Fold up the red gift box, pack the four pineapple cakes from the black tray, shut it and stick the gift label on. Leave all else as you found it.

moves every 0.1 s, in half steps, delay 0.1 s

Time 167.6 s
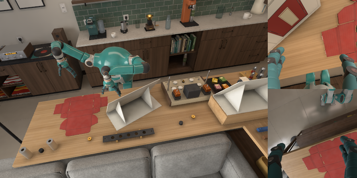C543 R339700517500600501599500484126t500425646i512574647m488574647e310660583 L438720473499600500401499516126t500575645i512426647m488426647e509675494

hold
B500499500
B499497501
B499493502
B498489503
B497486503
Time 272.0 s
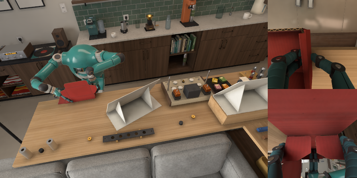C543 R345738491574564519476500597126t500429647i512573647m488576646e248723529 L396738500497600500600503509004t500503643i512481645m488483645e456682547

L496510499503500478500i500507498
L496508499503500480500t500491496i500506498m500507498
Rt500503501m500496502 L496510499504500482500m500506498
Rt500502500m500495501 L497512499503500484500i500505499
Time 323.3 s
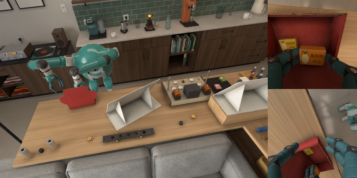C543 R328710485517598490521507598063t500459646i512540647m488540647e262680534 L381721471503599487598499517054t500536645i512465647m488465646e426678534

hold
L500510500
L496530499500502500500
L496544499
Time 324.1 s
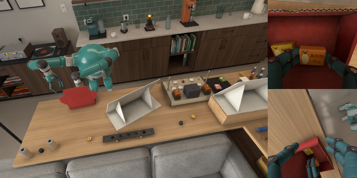C543 R328710485517598490521507598063t500459646i512540647m488540647e262680534 L380734471503599486599499517054t500536645i512465647m488465646e430683532

L500526500
L500516500
L500506500
hold
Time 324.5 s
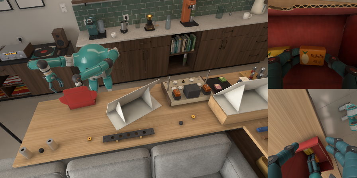C543 R328710485517598490521507598063t500459646i512540647m488540647e262680534 L380738471503599486599499517054t500536645i512465647m488465646e431685532

hold
Lt500495500i500504500m500504500
Lt500499500i500501500m500501500
Lt500502500i500499500m500498500
Lt500503500i500497500m500497500
Lt500504500i500496500m500496500
hold
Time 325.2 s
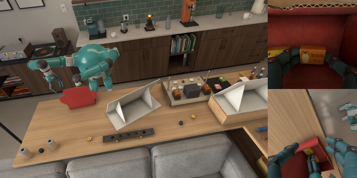C543 R328710485517598490521507598063t500459646i512540647m488540647e262680534 L380738471503599486599499517060t500539645i512462647m488462647e431685532

hold
hold
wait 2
L500488500
L500468500
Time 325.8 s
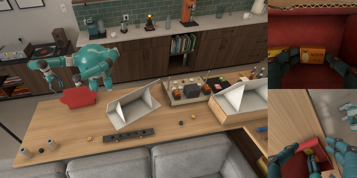C543 R328710485517598490521507598063t500459646i512540647m488540647e262680534 L380738471503599486599499517063t500541645i512461647m488461647e431685532

L500442500
L500422500
L512418517500514500500
L536426540500538500500
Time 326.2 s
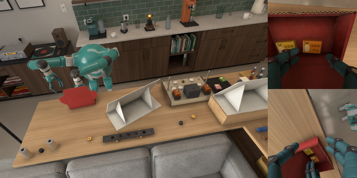C543 R328710485517598490521507598063t500459646i512540647m488540647e262680534 L380725471503599486599499515063t500541645i512461647m488460647e428680533

L561442563502558499500
L573460580503570501500e630472530
L578472587503578501500
L578474589503580501500
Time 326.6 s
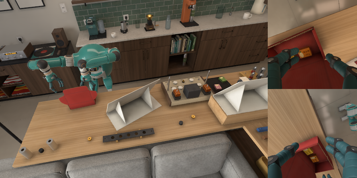C543 R328710485517598490521507598063t500459646i512540647m488540647e262680534 L395712488496599486593499464063t500541645i512461647m488460647e455671540

R520496508501496504500 L581476590503580501500
R558492526505490507500 L581476590503582501500
R588488539506484511500e557480457 L580476588504582501500
R596488542507482513500e569474454 L579474586504580501500
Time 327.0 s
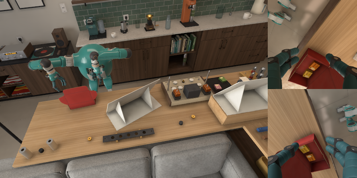C543 R335709489514599492516506599063t500459646i512540647m488540647e266679531 L409708505489599490563499422063t500541645i512461647m488460647e473673548

R594488543507484513500 L561480570502562499500
R591488542506484511500 L529492534502530499500
R591488542506482511500
R591488542506482511500e593474469
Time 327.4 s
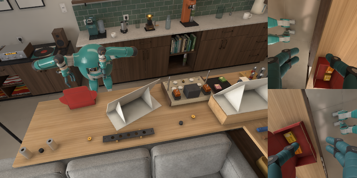C543 R358706500504600498501502600063t500459646i512540647m488540647e287673519 L419704517487599495531499405063t500541645i512461647m488460647e485675557

R573490533505488509500
R536494519
hold
hold
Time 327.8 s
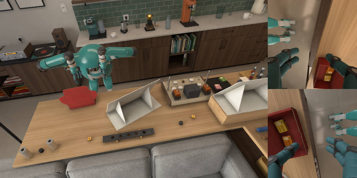C543 R367704504500600500495500600063t500459646i512540647m488540647e297670517 L419704517487599496532500405063t500541645i512461647m488460647e485675557

hold
hold
hold
L502500499
hold
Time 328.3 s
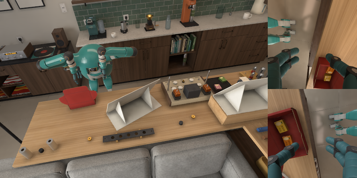C543 R367704504500600500495500600063t500459646i512540647m488540647e296670517 L419704517487599496532500405063t500541645i512461647m488460647e485675557

hold
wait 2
B500501500
B500503500
B500504500
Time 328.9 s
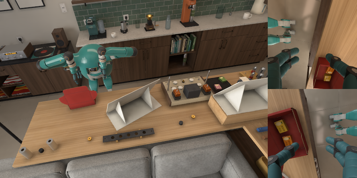C543 R367704504500600500495500600063t500459646i512540647m488540647e297670517 L420704517487599496532500405063t500541645i512461647m488460647e485675557

B501505500
B501506500
B501508500
B500509500
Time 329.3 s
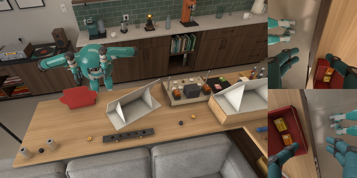C543 R369704504500600500495500600063t500459646i512540647m488540647e299670517 L422704517487599496532500405063t500541645i512461647m488460647e488675557

B501510500
B501511500
B501513500
B501514500
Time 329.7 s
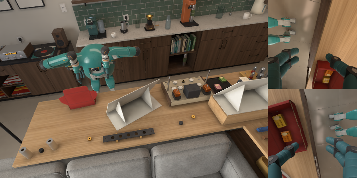C543 R374704505500600500495500600063t500459646i512540647m488540647e303670517 L427704518487599496532500405063t500541645i512461647m488460647e492675558

B501515500
B501516499
B502518499
B502519500
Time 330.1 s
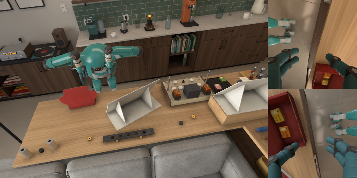C543 R381704506500600500496500600063t500459646i512540647m488540647e311670519 L434704519487599496531500405063t500541645i512461647m488460647e500675559

B502520500
B502521500
B502522500
B501523500
